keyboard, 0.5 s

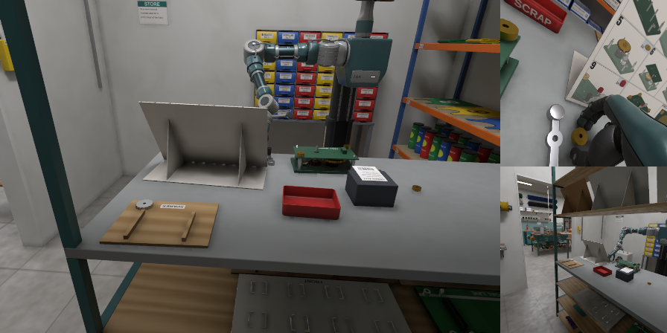R 50 439 1133, 0 100 0, -43 0 -90, 34, tips 15 22 124, 24 71 125, 6 72 125, -10 41 62, -21 40 57. Base. Camera 455, 1 39 92, 100 -2 0

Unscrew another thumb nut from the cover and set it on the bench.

> r10 ring 0 -1 2 little 0 -1 2
